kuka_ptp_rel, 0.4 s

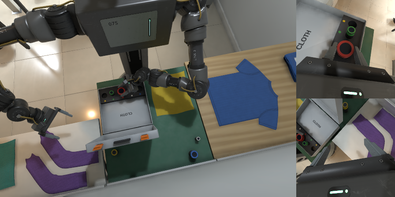R joints 113 86 -124 121 -51 6 -111, 415 -422 203, 29 41 -86, 82 -57 0, 110. L joints 53 7 -125 117 5 -50 -122, 222 -127 35, 10 -73 -67, -99 -14 0, 51. Torso joints 809. Base. Camera 601 -17 1008, -29 5 -96, 20 98 -1

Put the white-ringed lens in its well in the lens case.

L: PTP_REL {A1 -0.05, A2 0.00, A3 0.00, A4 -0.09, A5 -0.02, A6 0.04, A7 -0.01}
L: GRIP(65.8)
